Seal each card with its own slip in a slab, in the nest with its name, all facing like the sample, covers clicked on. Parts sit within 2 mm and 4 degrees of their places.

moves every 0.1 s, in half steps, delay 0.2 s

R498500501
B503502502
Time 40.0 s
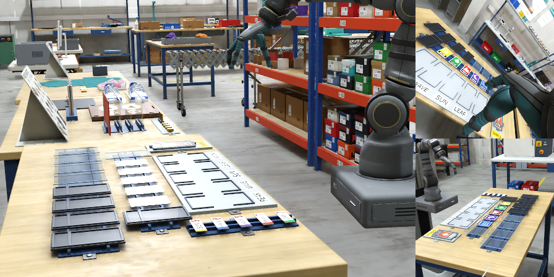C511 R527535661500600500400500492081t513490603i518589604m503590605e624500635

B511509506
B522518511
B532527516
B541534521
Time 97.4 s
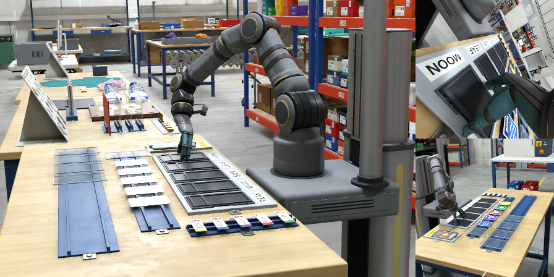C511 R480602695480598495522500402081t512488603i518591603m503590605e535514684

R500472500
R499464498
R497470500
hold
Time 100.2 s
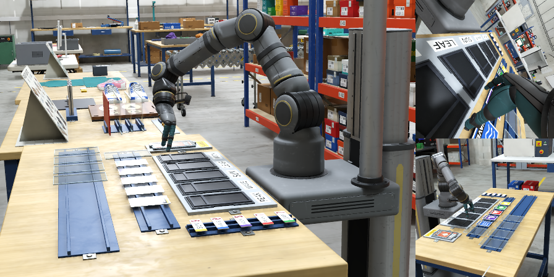C511 R467592680484599496523499403050t513497605i513581606m505537562e531512678

R436518420
R447524432500500497500
R462528453500500497500
R477526470
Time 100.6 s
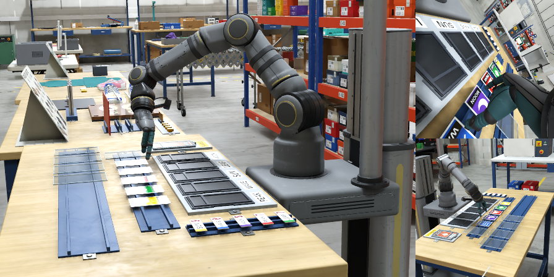C511 R455594664487599496523499403050t513497604i513581606m505537562e522516675

R488520486
hold
hold
hold
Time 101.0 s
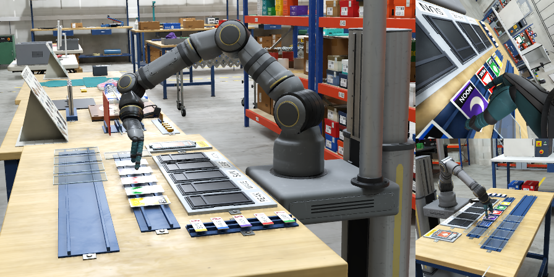C511 R450598657489599496523499403050t513497604i513581606m505537562e517520675

hold
hold
hold
R501500502
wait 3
R500508500
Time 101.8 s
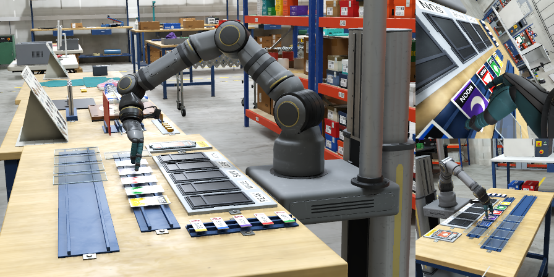C511 R450599657488599496523499403050t513497604i513581606m505537562e517520675

R500518500
R500522500
R498518501t500504500i500498499
R498512501t500506500i500496499
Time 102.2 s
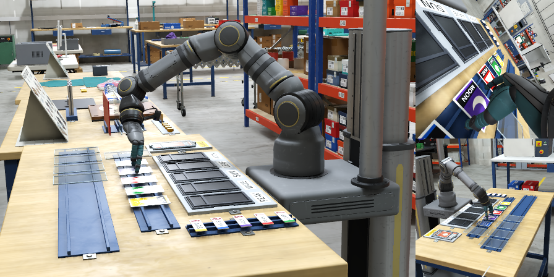C511 R450601657489599496523499403050t513497604i513581606m505537562e517520675

Rt500506500i500496500
Rt500506500i500494500
Rt500506500i500493500
Rt500501500i500499500
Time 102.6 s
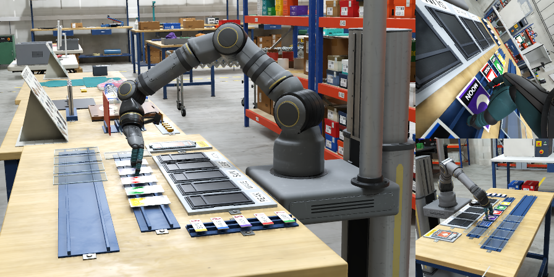C511 R450603657488599496523499403042t513502604i513577605m505537562e516521676

Rt500502500i500499500m500500499
hold
Rm500500498
hold
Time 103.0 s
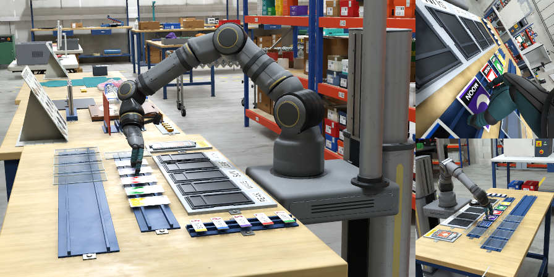C511 R450603657488599496523499403041t513503604i513576605m505537562e516521676

hold
R500494500
R501486502
R507474508500500497500
R516466518502500496500
R533464538503500492500
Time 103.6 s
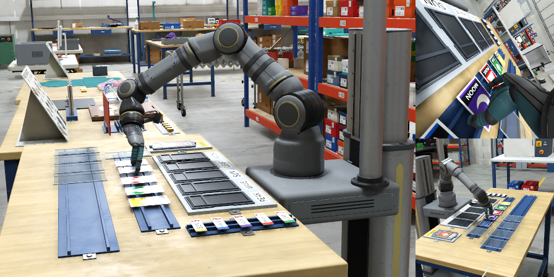C511 R450602657488599496523499403041t513503604i513576605m505537560e516521675

R550468557504500489500
R563474575504500486500
R571482584503500485500
R574488589503500485500
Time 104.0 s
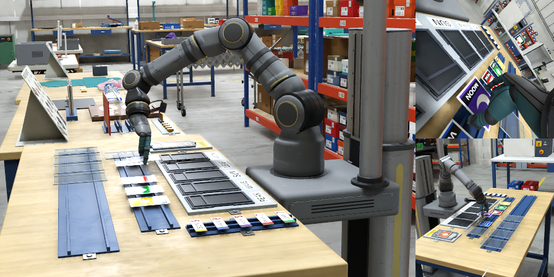C511 R456596664493600498523500403041t513503604i513576605m505537560e520518675

R576494591503500485500
R577500589504500483500
R575506586504500483500
R565512576503500485500
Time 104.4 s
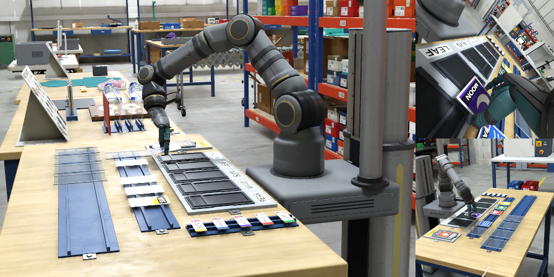C511 R470594680502600500522499403041t513503604i513576605m505537560e525515678

R553516565502500487500
R538520544502500490500
R525520529
R512514514502498496500
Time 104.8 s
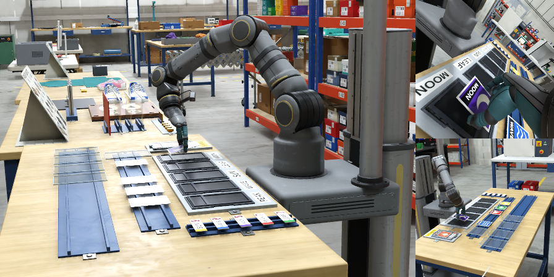C511 R481596693511599501522499402041t513503604i513576605m505537560e528516681

hold
hold
hold
R497502500502502499500
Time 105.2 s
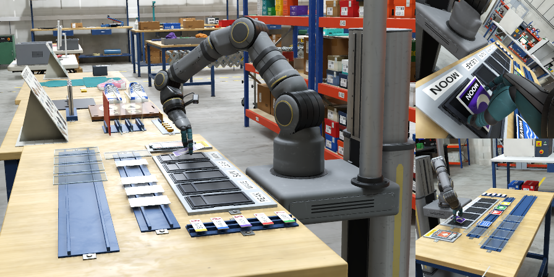C511 R484598696513599502523499403041t513503604i513576605m505537560e528517683

R497504500502502496500
R497508500
R497508500
R497506500
R497504500
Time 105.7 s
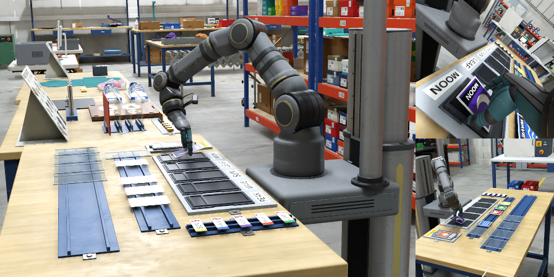C511 R484599696515599503522499402041t513503604i513576605m505537560e527518683

R497504500t500501500i500499500
R499504498t500499500i500501500
Rt500498500i500502500
Rt500498500i500502500
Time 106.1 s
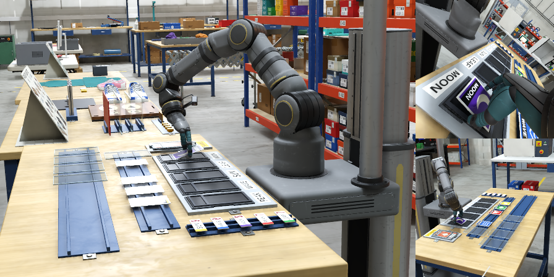C511 R483600696515599503522499402041t513503604i513576605m505537560e527518684

Rt500497500i500503500
Rt500495500i500505500m500500501
Ri500504500
Ri500502500m500500502
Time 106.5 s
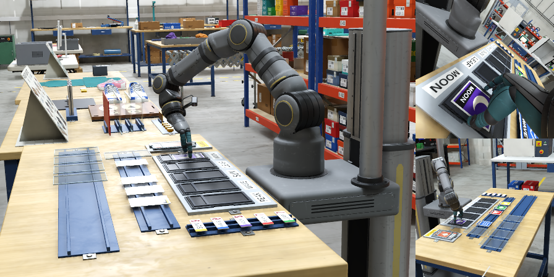C511 R483600696515599503522499402044t513501604i513579605m505537560e527518684

R499496498
R497490497i500499500
R495482488500500503500
R491478468
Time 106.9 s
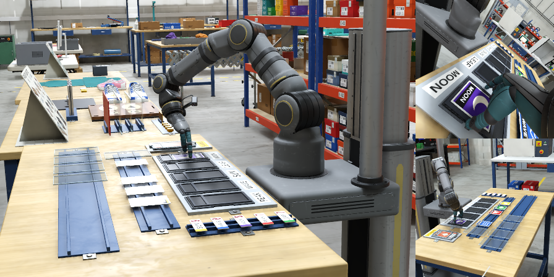C511 R483600696515599503522499402051t512497604i513583605m505537562e527518684

R486478441500500506500
R478480413498500507500
R471484393498500510500
R467488380496500511500
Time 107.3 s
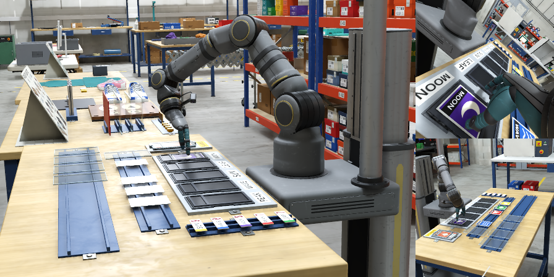C511 R481597690512599503522500402050t513497604i513582605m505537562e528516681

R465490371496500511500
R465492368496500511500
R467494367496500511500
R466498366496500511500
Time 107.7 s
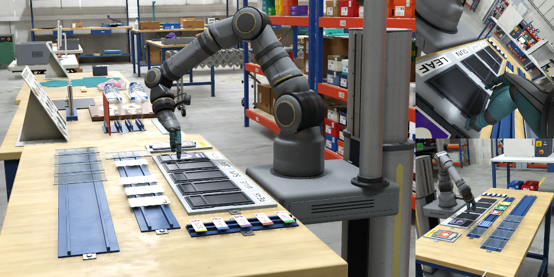C511 R476594669506600501522500403050t513497604i513582605m505537562e529511673

R464500367496500511500
R464502367496500511500
R465504368496500514500
R467508370496500514500
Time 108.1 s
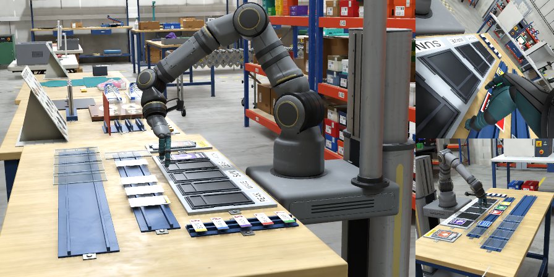C511 R469594645499600500522500403050t513497604i513582605m505537562e529508667

R468510377496500511500
R471512393498500510500
R475514413497500508500
R483516438
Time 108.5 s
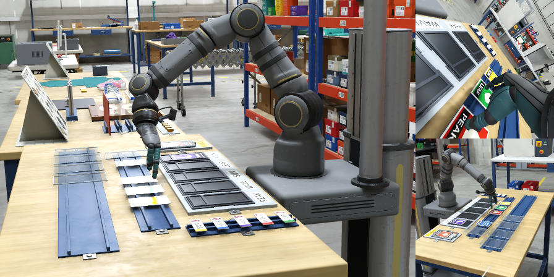C511 R463596622492600498523500403050t513497604i513582605m505537562e525509662

R490516461497500505500
hold
hold
hold
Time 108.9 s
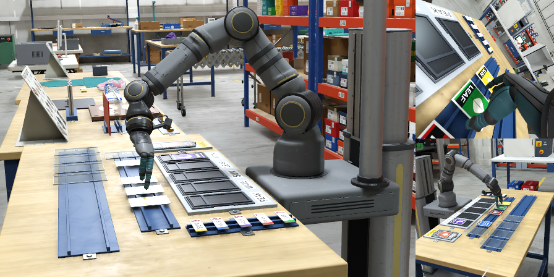C511 R461598611489599497523499403050t513497604i513582605m505537562e520511660

R498500501
hold
R498504501
R501512502
R501520502
R501520502
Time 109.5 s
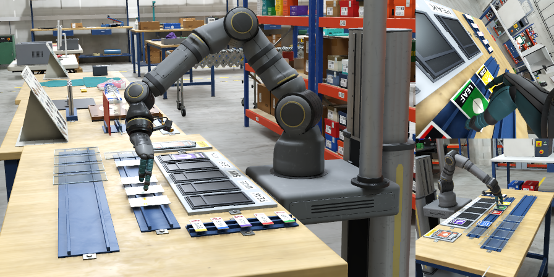C511 R460599611488599496523499403050t513497604i513582605m505537562e520511660

R498516501t500506500i500494500
R498510501t500507500i500493500
Ri500493500
R500502500t500506500i500494500
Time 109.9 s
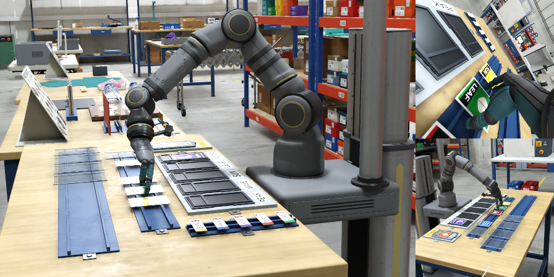C511 R461602611488599496523499403046t513499604i513579605m505537562e519512660

Rt500503501i500496501
Rm500500499
Rm500500498
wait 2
R498494501
R500486503
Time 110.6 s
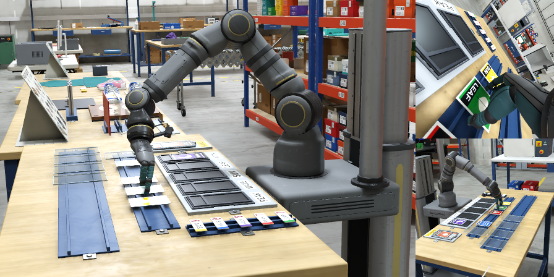C511 R461603611488599496523499403041t512502605i513575606m505537561e518513660

R505474512500500497500
R512466526500500494500
R525464550502500493500
R536470575502500490500
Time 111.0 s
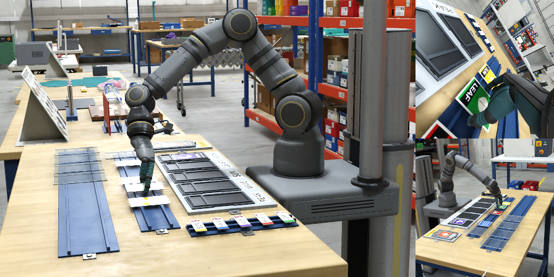C511 R461600612489599496523499403041t512502605i513575606m505537560e519512660

R544476594504500489500
R551482604504500486500
R553488610504500486500
R556492613504500486500
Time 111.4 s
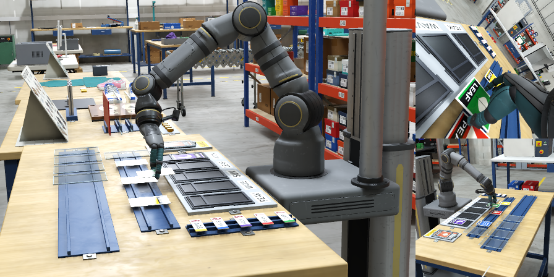C511 R467595625494600498522499403041t512502605i513575606m505537560e526508661

R556498613504498486500
R554500612503498485500
R554504612503498485500
R552508609504500486500
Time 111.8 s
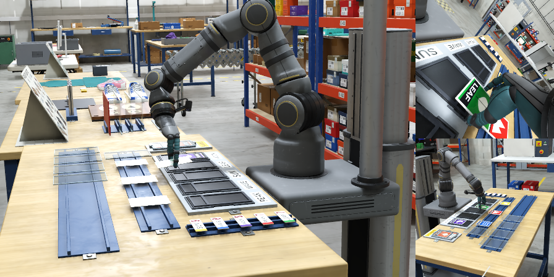C511 R477594645502600500523499403041t512502605i513575606m505537560e533505663

R547512597505500488500
R538516581504500489500
R526518557
R517518538502500493500
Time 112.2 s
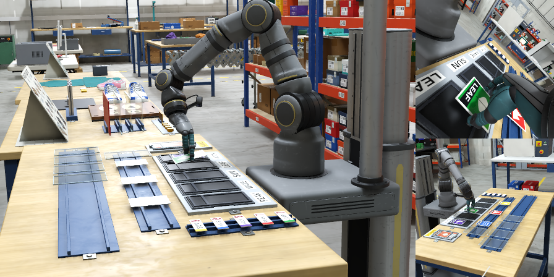C511 R487595663509600501523499403041t512502605i513575606m505537560e535505667

R509514519
hold
hold
hold
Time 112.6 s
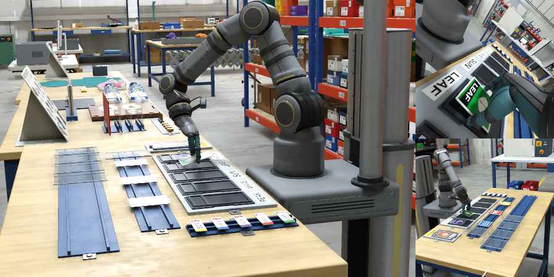C511 R490598670513599502523499403041t512502605i513575606m505537560e534507670

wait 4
R497500500
hold
hold
hold
R500502500500500503500
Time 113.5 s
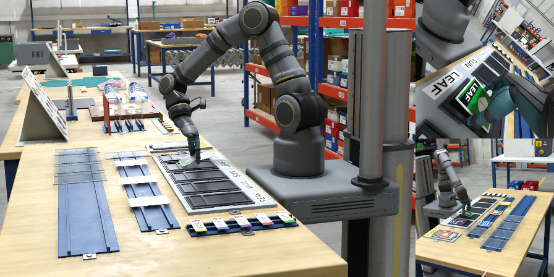C511 R490598670513599502523499403041t512502605i513575606m505537560e534507670

R502504499
R502506499500500503500
R500508500
R497508500
R497506500t500502500i500498500
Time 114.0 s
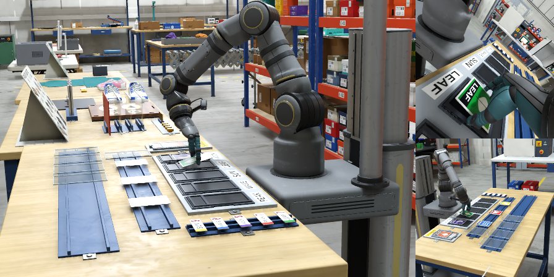C511 R490599670512599502523500403041t512502605i513575606m505537560e534507670

R497504500t500501500i500499500
Rt500499500i500501500
Rt500499500i500501500
Rt500498500i500502500
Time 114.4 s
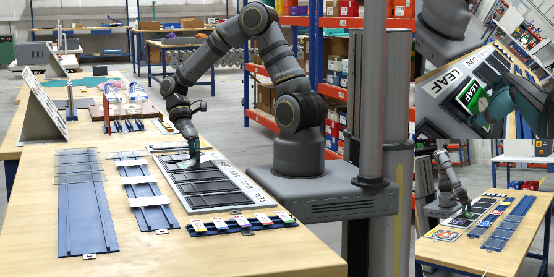C511 R489600670512599502523499403042t512502605i513575606m505537560e533507671

Rt500497500i500503500
R499500498i500504500
Ri500504500m500500501
Rt500499500
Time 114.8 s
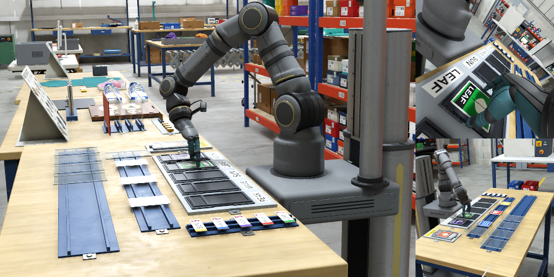C511 R489600670512599502523500403046t512499605i513578606m505537560e533508671

R499492498m500500502
R498484494t500499500
R493478477500500503500
R486478454498500504500
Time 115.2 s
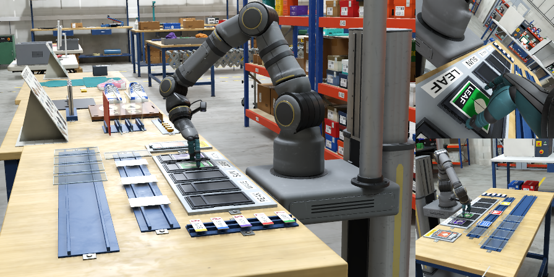C511 R489600670512599502523500403049t512498605i513581606m505537562e533507671

R477480425498500507500
R470484404498500507500
R467488388498500510500
R465490380496500511500
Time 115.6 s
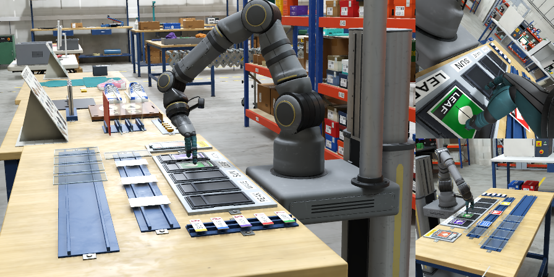C511 R487596661509600502523500403050t512497605i513581606m505537562e535506667

R465492374496500511500
R464494373496500511500
R462498374496500511500
R462500374496500511500
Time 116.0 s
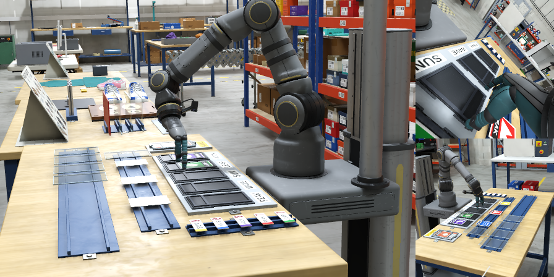C511 R480594639503600501523500403050t512497605i513581606m505537562e535504661

R462502374496500511500
R462502374496500511500
R462506374496500511500
R463508378496500511500
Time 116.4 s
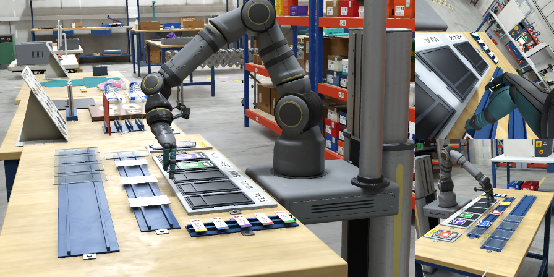C511 R474594617497600499523500403050t512497605i513581606m505537562e531505658

R467512391495500510500
R472514410497500508500
R479516436
R485516458498502504500
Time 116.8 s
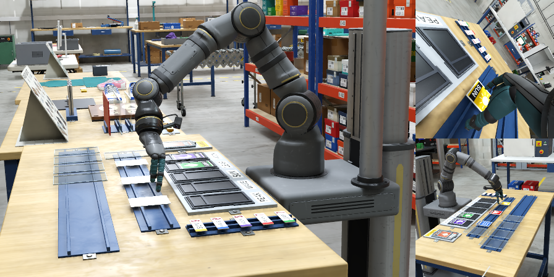C511 R468596596491600497523499403050t512497605i513581606m505537562e523508654

R490512479498502504500
hold
R499502498
hold
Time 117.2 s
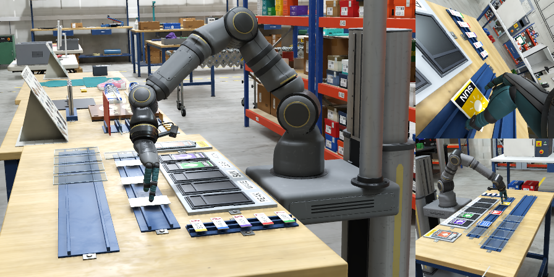C511 R465599589488599497523499403050t512497605i513581606m505537562e518511652

hold
hold
hold
R500498503
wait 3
R501510502
R501520502
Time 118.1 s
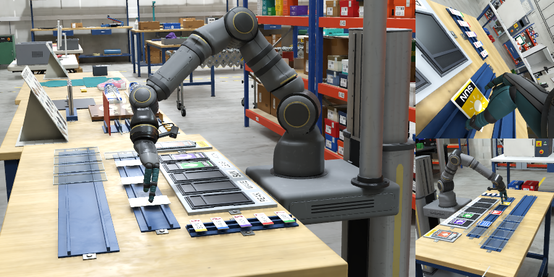C511 R466599589488599496523499403050t512497605i513581606m505537562e518511652

R501524502
R498518501t500502500i500498500
R500510500t500504500i500496500
R500506500
